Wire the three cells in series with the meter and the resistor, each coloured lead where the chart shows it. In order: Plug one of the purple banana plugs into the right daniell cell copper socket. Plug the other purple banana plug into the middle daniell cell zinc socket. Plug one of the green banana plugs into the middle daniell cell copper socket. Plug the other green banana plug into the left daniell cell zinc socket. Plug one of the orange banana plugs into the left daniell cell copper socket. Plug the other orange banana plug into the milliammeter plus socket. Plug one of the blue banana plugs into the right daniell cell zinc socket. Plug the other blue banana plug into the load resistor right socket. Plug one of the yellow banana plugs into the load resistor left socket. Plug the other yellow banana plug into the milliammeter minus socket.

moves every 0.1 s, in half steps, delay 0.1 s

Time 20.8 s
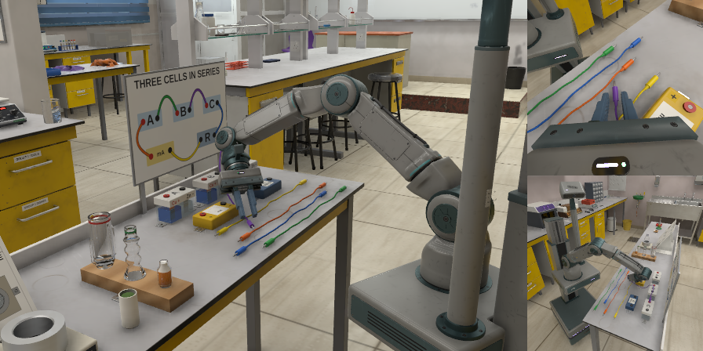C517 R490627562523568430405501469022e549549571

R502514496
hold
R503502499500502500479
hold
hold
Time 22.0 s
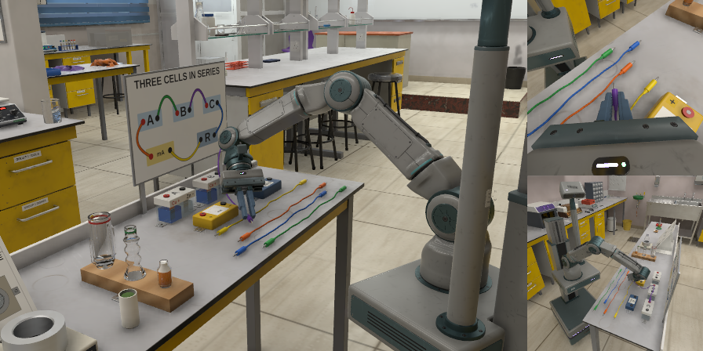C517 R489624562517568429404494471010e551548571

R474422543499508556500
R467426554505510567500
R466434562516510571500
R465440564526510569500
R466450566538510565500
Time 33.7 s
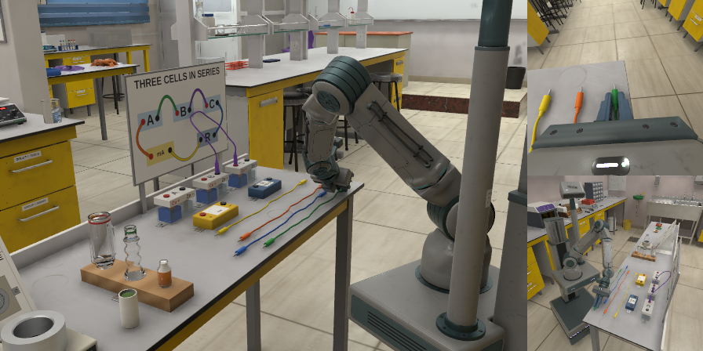C517 R558627627541559569585503447011e542533519

R455434493510504532500
R435432489513506542500e555458466
R418434484513508553500e551466465
R404440480512510561500
R398444480508512566500
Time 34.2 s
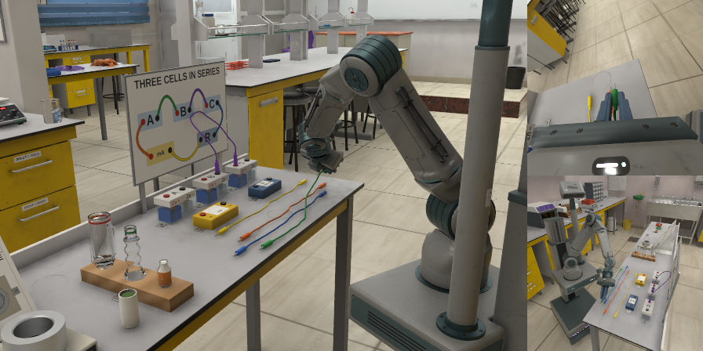C517 R542610624522564574574538445011e556523512

R392450477500514567500
R390454474494514567500
R388460473490516567500
R388466473483518567500
R386472473477518566500
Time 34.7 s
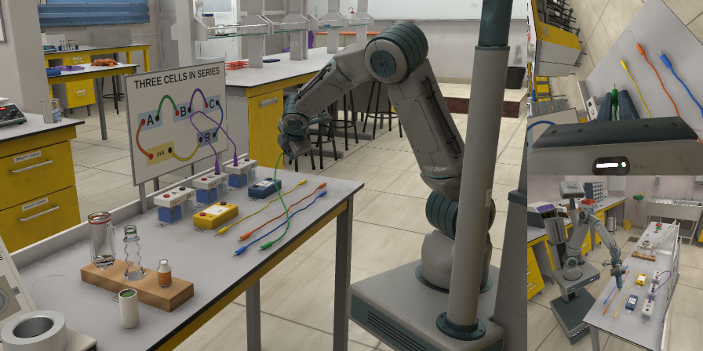C517 R514598618492570571531570435011e565518513

R386476473472520564500
R385482470466522562500
R383488469461522558500
R384496467456524553500
R386504468452524547500
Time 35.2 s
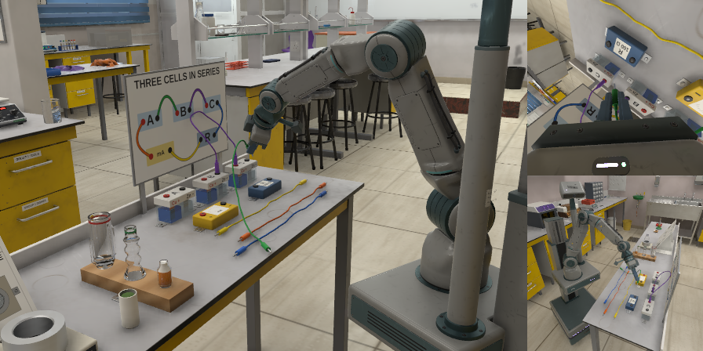C517 R483593610464576555480551416011e563519522

R397512473452524539500e456528538
R410518478455522531500e452532537
R430530486462518523500e458530535
R451536493470514516500
R474534500481510509500
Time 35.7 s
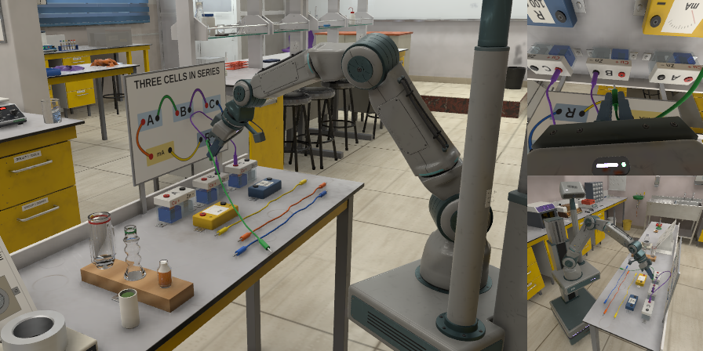C517 R460598605450580534453508412011e552526531

R488524502490504504500
R497514501
R499508502
R500506500500502500500
hold
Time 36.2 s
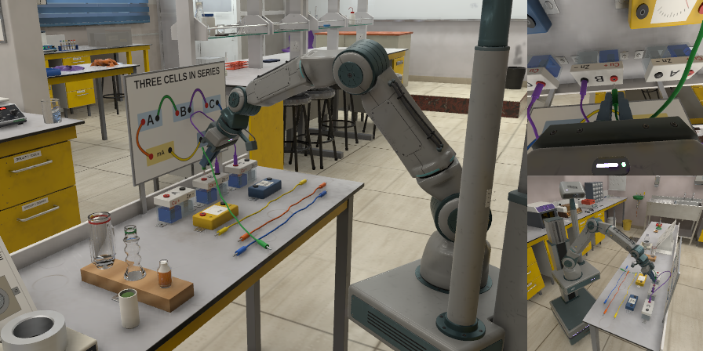C517 R457603605449581529450500413011e551528533

hold
R500500500
hold
hold
R500504500
R499510502
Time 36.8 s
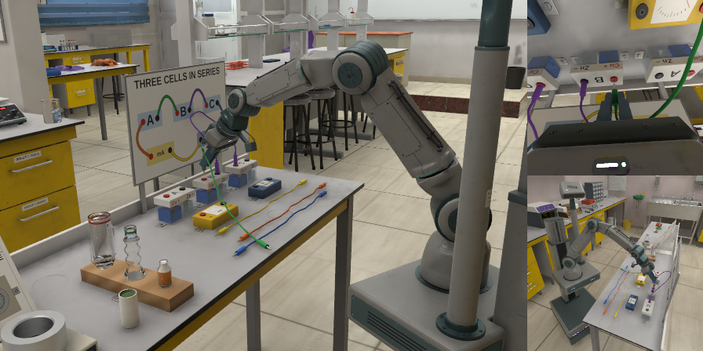C517 R457603605449581530449500414011e550528533

R499512502
R500510500
R500510500
R500512500
R500520500
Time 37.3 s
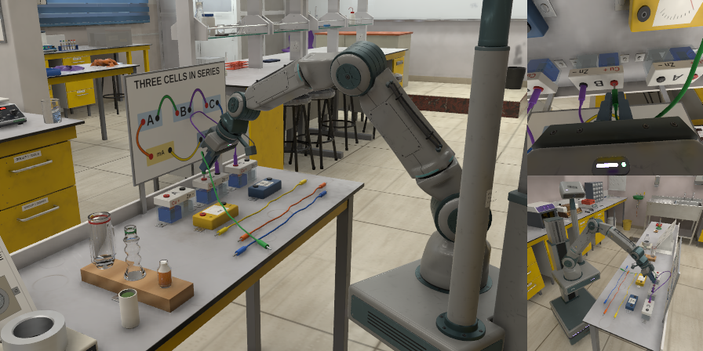C517 R457606605449581530449500414011e550529533

R500526500
R500530500
R500528500
R500528500
R500530500
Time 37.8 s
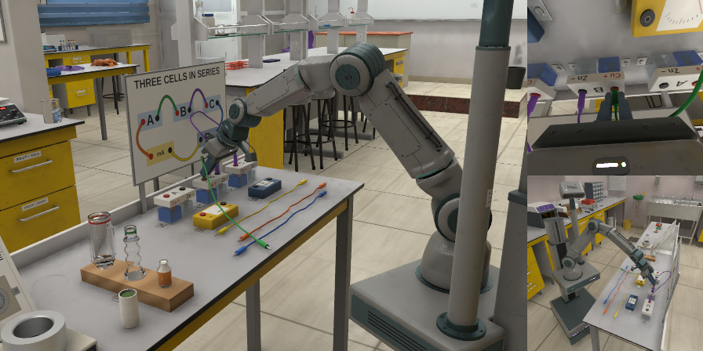C517 R457609605447579531449500414011e549529534

R500528500
R500522500
R501510498
R501500498
R501496498
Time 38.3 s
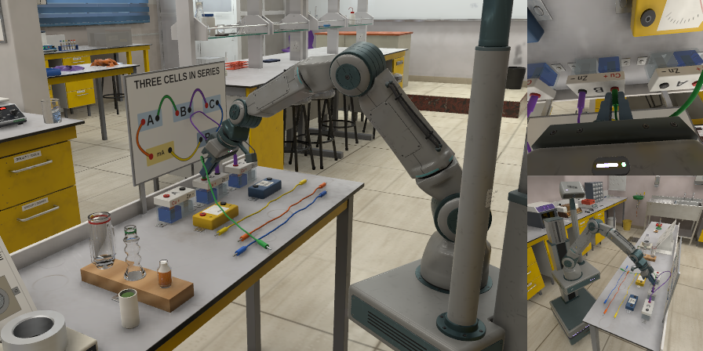C517 R457609605448580530449500414011e549529534

hold
hold
R501496498500500500511
hold
hold
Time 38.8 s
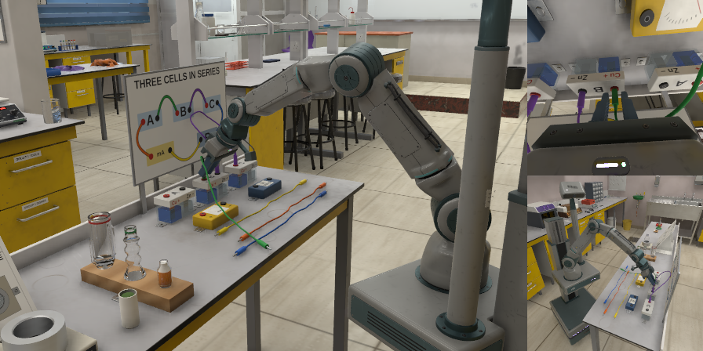C517 R457609605449581530449500414022e549529534

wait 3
R503496499
R510482496497498501500
R519464486491498505500
R530454465478498512500
R537452442463496517500
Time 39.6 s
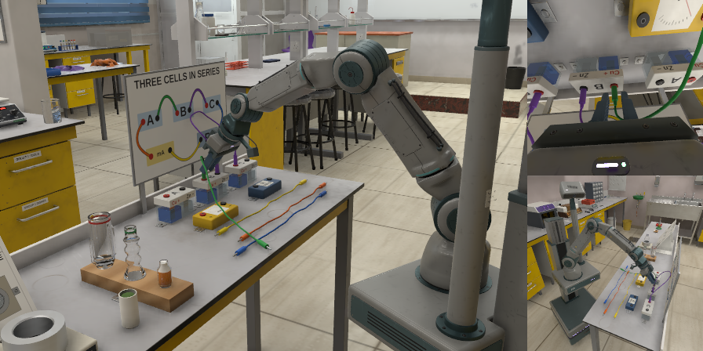C517 R459604603447580526450495413022e556525534

R537462425446492515500
R533476414433490509500e541482521
R531488409429490499500
R534494408429488488500
R536502411432488476500
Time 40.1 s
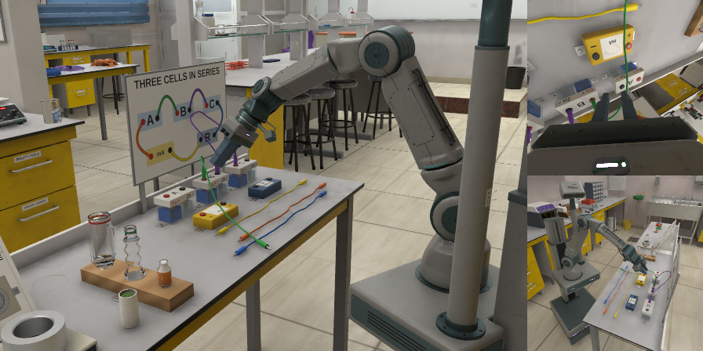C517 R468597582440578481456449426022e566520540

R539510415435488465500
R541518415444486453500
R542526418452486443500
R543534422464486435500
R544540425474484431500
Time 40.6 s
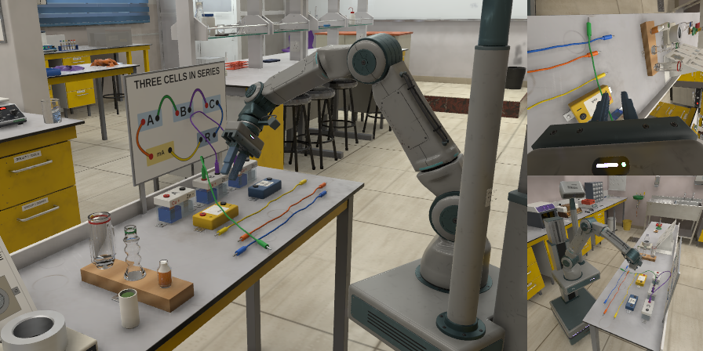C517 R478600560473574438439437452022e556527544

R545546428486484429500
R544548434496484431500e438542477
R541548443506486438500
R534550454512488444500
R526550468515490459500
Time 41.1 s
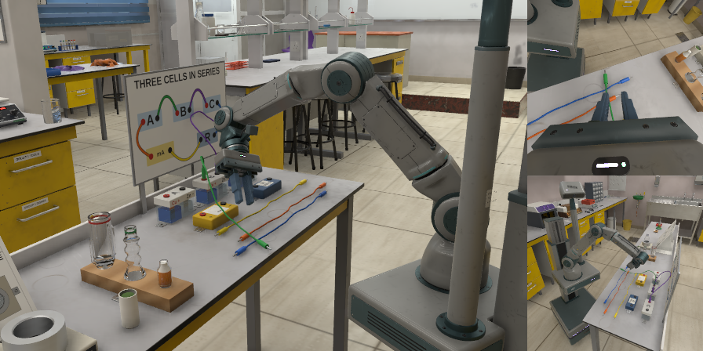C517 R489612543525570433419478446022e542537539

R520548478512492470500
R512536487509494482500
R507524494504496491500
R503514499502498496500
R503510499501500498500
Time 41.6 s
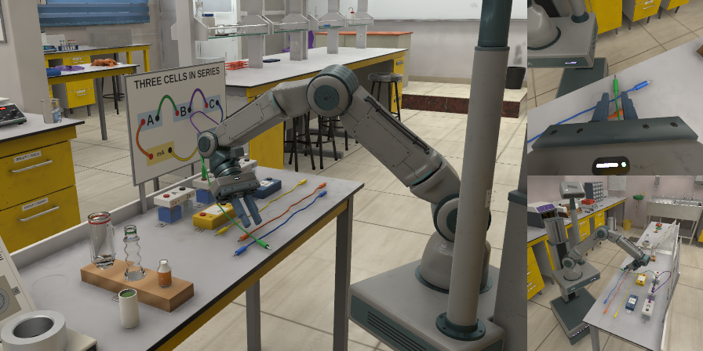C517 R493621539543568441420499440022e536541536

hold
R500500500
hold
hold
hold
R511508485502500501500
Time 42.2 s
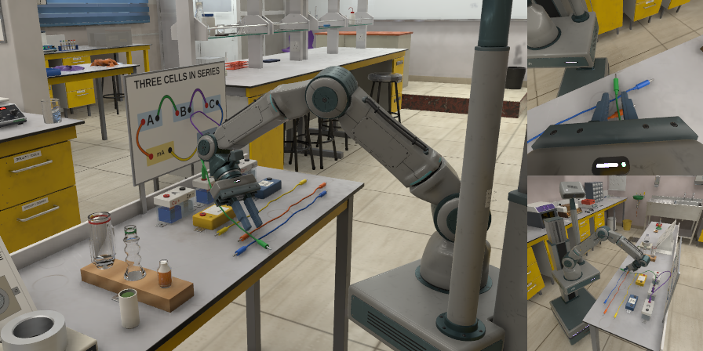C517 R493622539544568441420499440022e536542536

R519516469504502502500
R525522460
R523524466503502503500
R515526478
R507522488
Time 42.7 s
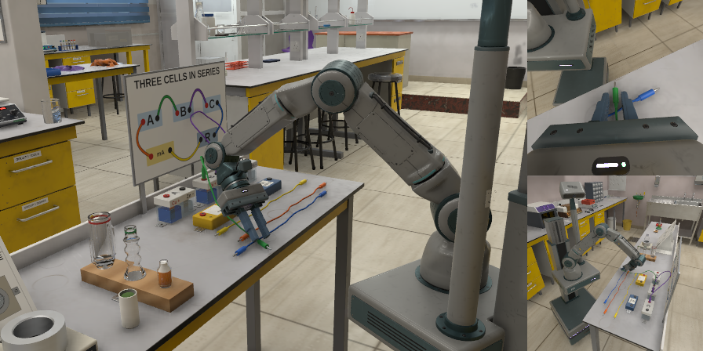C517 R498627531542570442419499441022e539537532

R502514496
hold
R502502501500500500478
hold
hold
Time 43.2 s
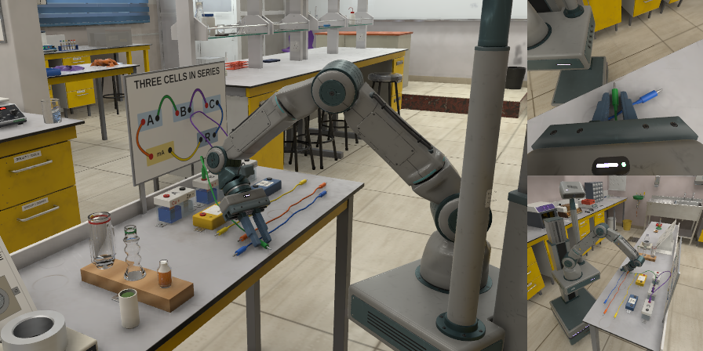C517 R499629531542570442419500441010e539538532

R499502497
hold
hold
hold
hold
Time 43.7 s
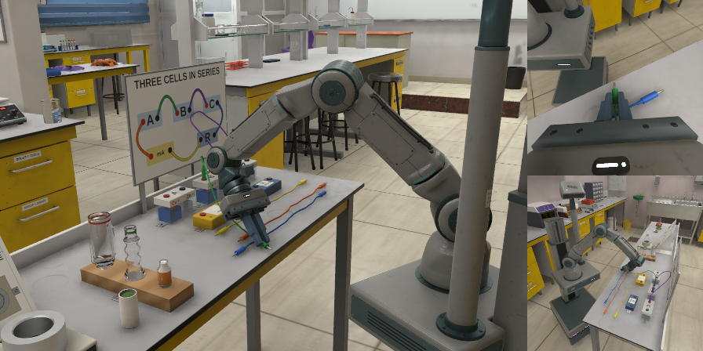C517 R499629531542570442419500441010e539538532

hold
R498498499
R495482502496502505500
R491460507494504510500
R481438516489504521500
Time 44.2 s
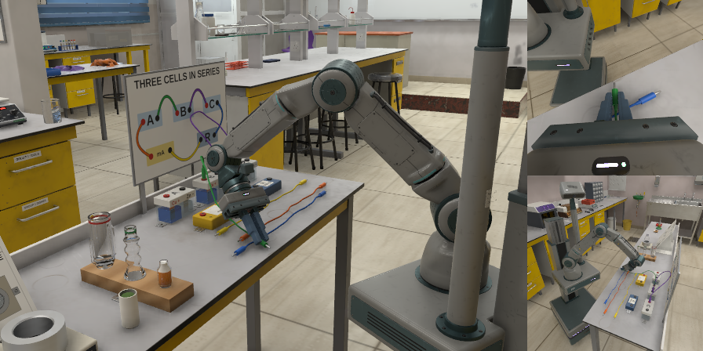C517 R498625531539570440419496442010e541536533

R469426524484506533500
R452424537482508549500e541470521
R442426547486510561500
R432432554493510570500
R430440560503510572500
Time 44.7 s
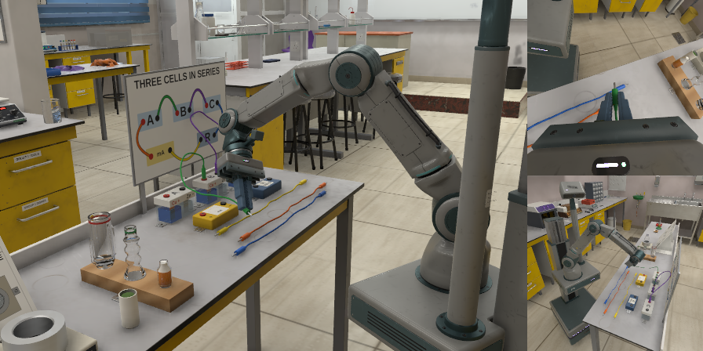C517 R485607541501572430427453450010e552529538

R429450562515510573500
R428456564526512569500
R431462567536512565500
R433470570547510558500
R434480572557510550500
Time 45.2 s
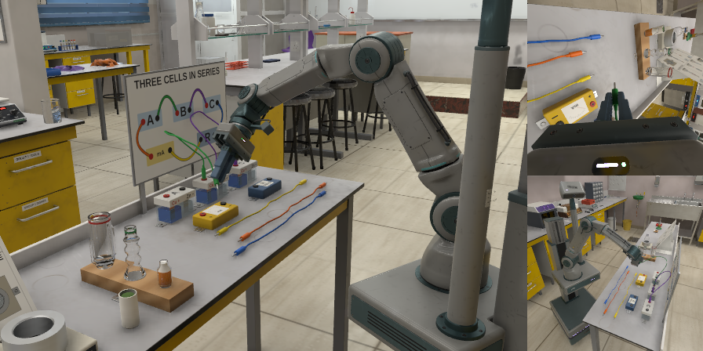C517 R467596558452573451459432439010e562522539

R435486573563510541500
R438494572568510528500
R441500571572510519500
R446508564569510507500e469508464
R452516558561510499500e456516460
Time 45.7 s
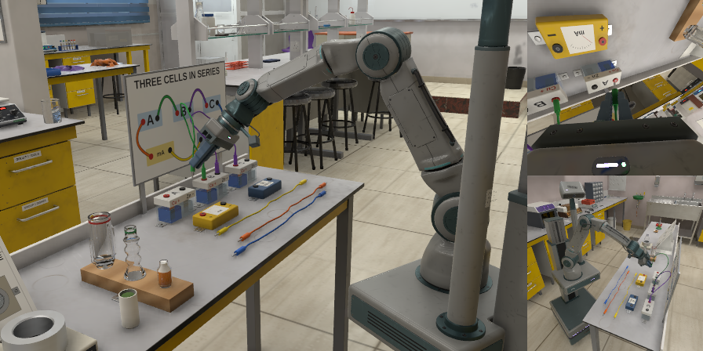C517 R451595577433574500466470411010e561521533

R461526542551508493500
R470536531538506492500
R481534516525502493500
R491526507512502496500
R497514503505502498500
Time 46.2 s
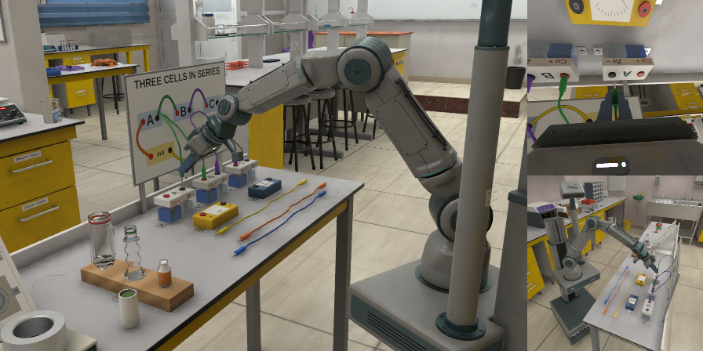C517 R444602584438574525462499408010e551526527

R499510502503500499500
hold
hold
R501500498
hold
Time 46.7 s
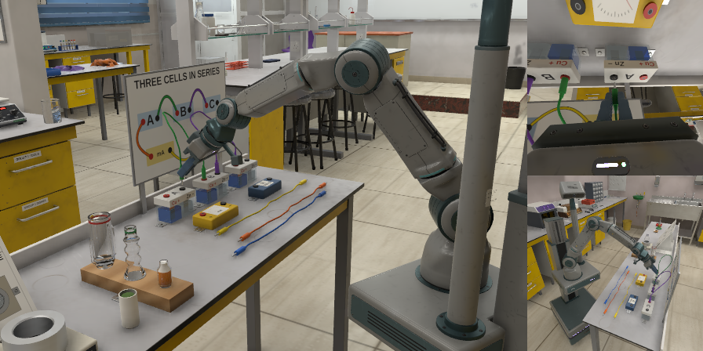C517 R444603584438574526462500408010e551527526

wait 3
R499504502
R497510503
R497512503
R499510502
R502510501
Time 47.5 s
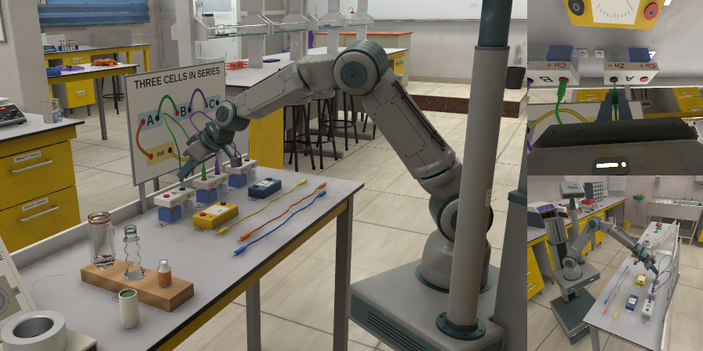C517 R444605585438574526462500408010e550528527

R502514501
R500520500
R498530499
R500534500
R498534499
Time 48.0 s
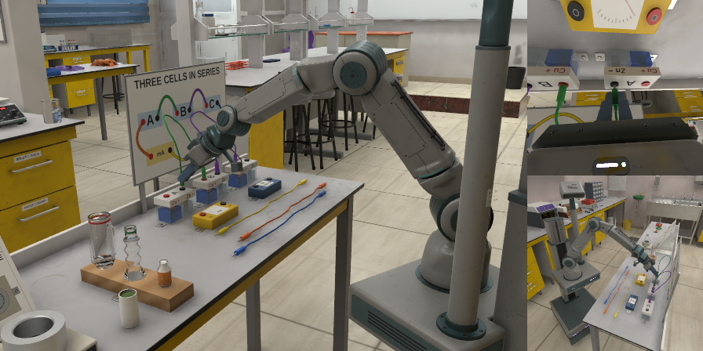C517 R444608585437573526461500408010e549528529

R498536499
R497538501
hold
R497524501
R498512499
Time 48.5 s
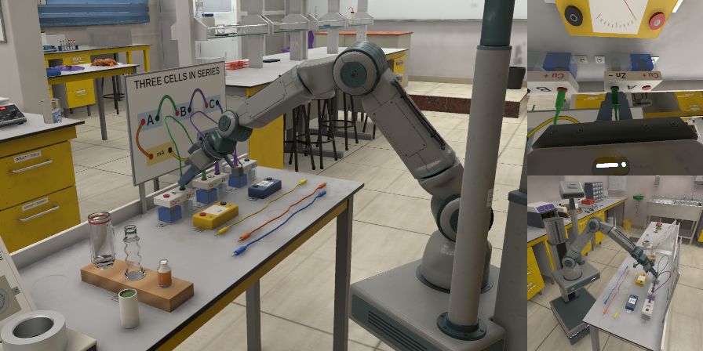C517 R444609585436572527462500408010e549528529

R498500499
R498498499
hold
hold
hold
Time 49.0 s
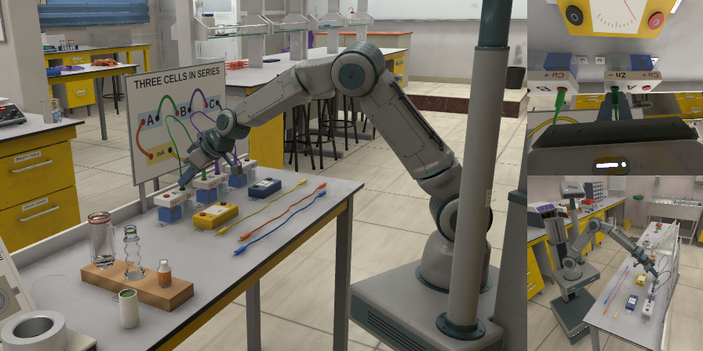C517 R444609585438574526462500408010e549528528

hold
R500498500500500500511
hold
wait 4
R503496499
R513482495497502501500
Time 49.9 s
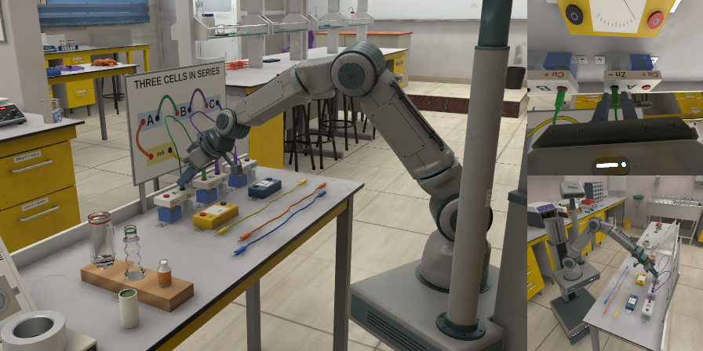C517 R444609585438574526462500408021e549528528

R524466488492504503500
R541456480477510510500
R552456474461518516500
R556466469447522519500
R551478465437524517500
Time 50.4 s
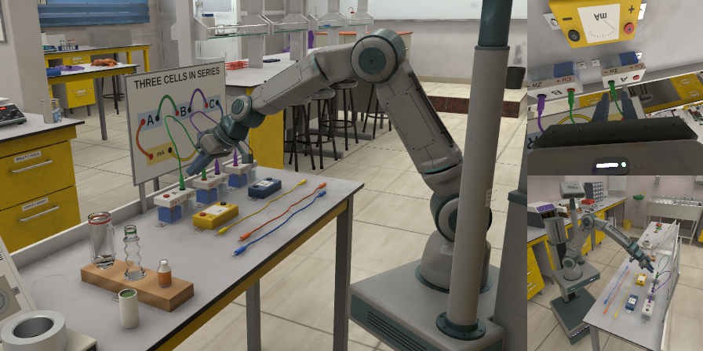C517 R454599579433572515453473416021e563520530

R548488468432524513500e546482515
R548492468432524509500
R546496467430522502500
R548502468431522495500
R548508468430522491500
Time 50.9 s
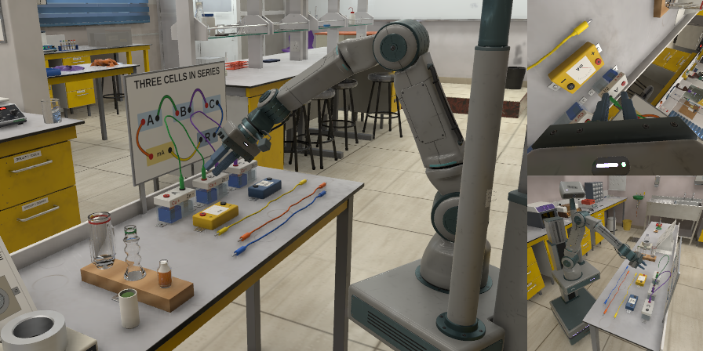C517 R467597570429569486440430460021e572516533

R549514466433520485500
R550518469432518481500
R550524467434518475500
R552532469437518470500
R552536467439518464500
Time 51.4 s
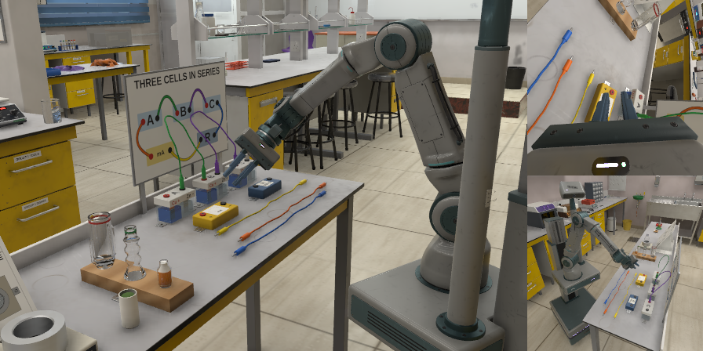C517 R480603561436565459425436515021e573517537

R550540469441516460500
R549542470444514458500
R541546474453514457500
R535546473460512460500
R522546477471508466500
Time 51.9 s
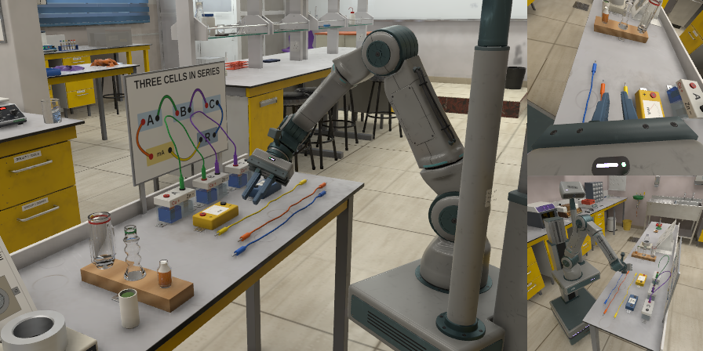C517 R491613554452561437414481547021e566521542

R513546484476506473500e461524512
R505536489486504481500
R501524492493502491500
R501514498497500497500
R501508498
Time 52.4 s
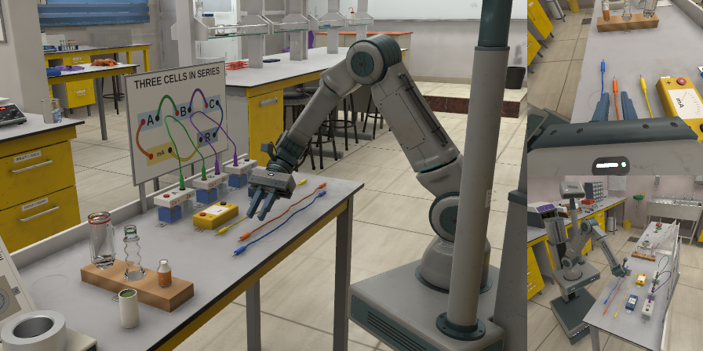C517 R493622551459559431414500551021e559525545

R498504499
hold
hold
hold
hold
R490506483501500498500
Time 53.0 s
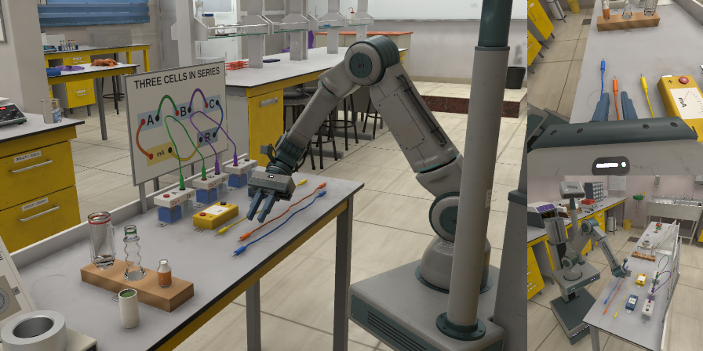C517 R493622551459559431414500551021e559526545

R480514466
R474522457
R478524463500502500500
R486524475
R493522486
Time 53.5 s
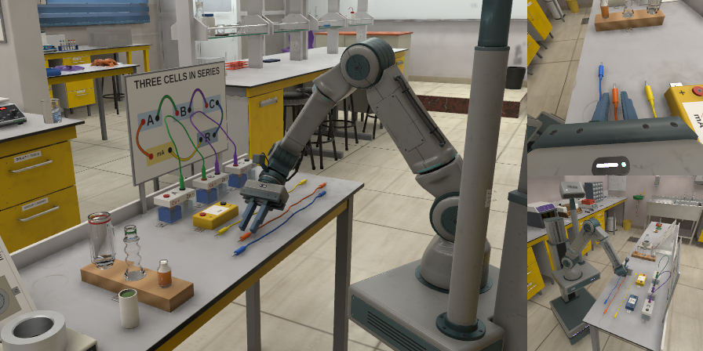C517 R488627542459560431414500552021e556527543

R498514495
R498504499
hold
R500500500500500500479
hold
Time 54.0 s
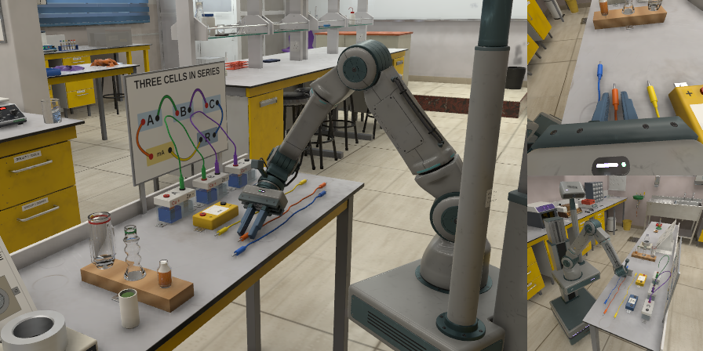C517 R487629542459560431414501552016e555528543

hold
hold
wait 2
R492482494504498506500
R482464486510496513500
R472444478516494519500
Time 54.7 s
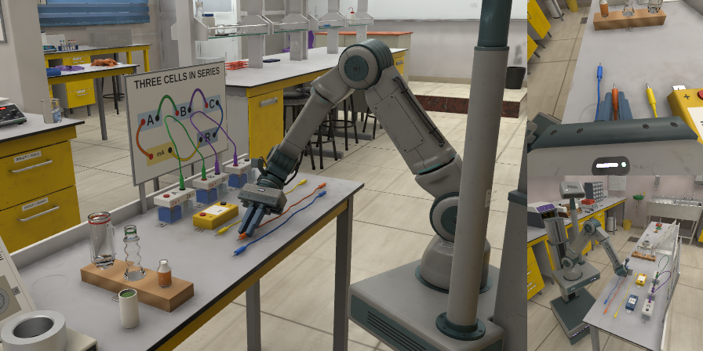C517 R486625540457560433414495550010e557526541

R468432474522494524500
R459422468534490533500
R454418466543486542500
R449422466552482543500
R450428475557480541500
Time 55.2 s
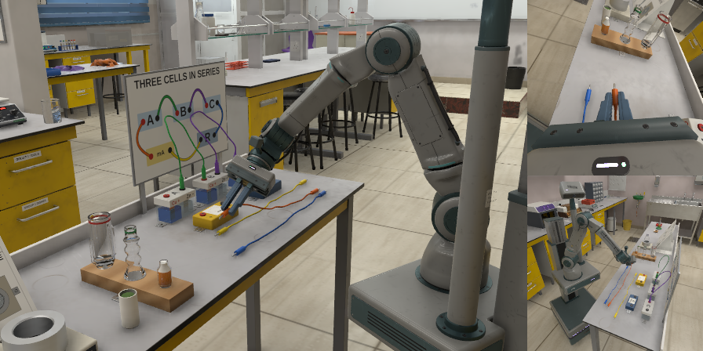C517 R475607533445565448417455532010e570517530

R450440490560478538500
R451452510562476534500
R449464529562476528500
R449474540564476522500
R448484554567474517500
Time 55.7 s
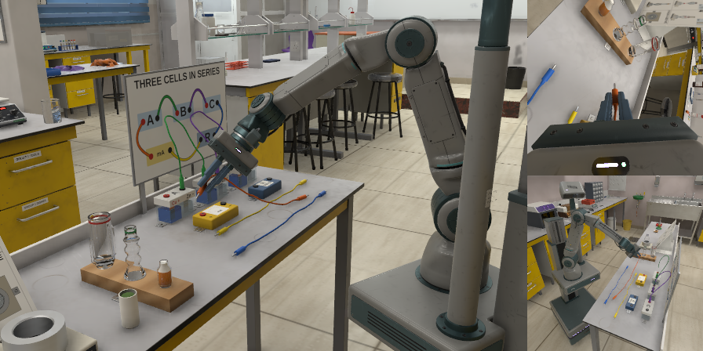C517 R461595536435570473432429481010e574515526

R448488563568472513500
R448492574566470508500e458516496
R448496578566470501500
R448504580566468497500
R450506579563468494500
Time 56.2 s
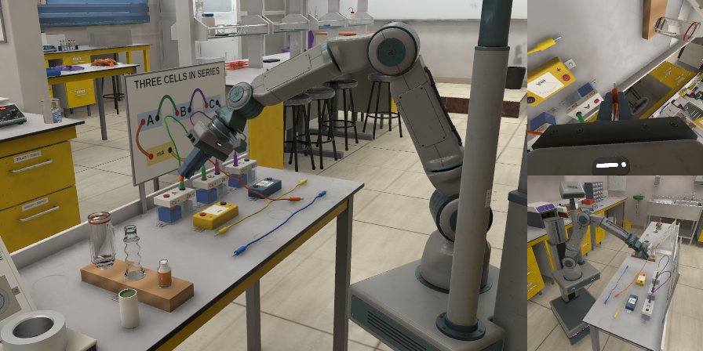C517 R448593555435576498449455427010e563519525

R454512574558470489500
R460518561551472486500
R466526546539478488500
R473532534530482491500
R483528519518488492500
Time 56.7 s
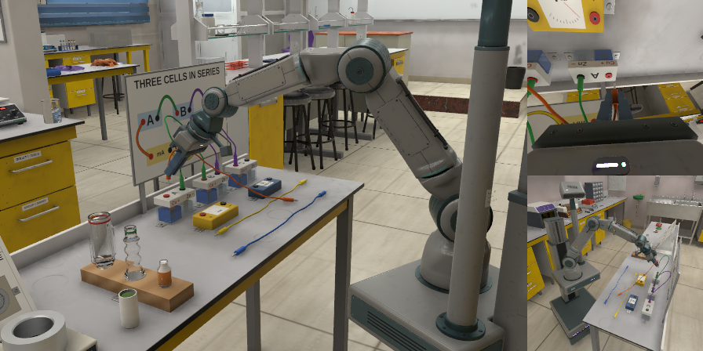C517 R438599570441579516467495406010e550528526

R493522508509494495500
R497512501
R498508499502500501500
hold
R500502500
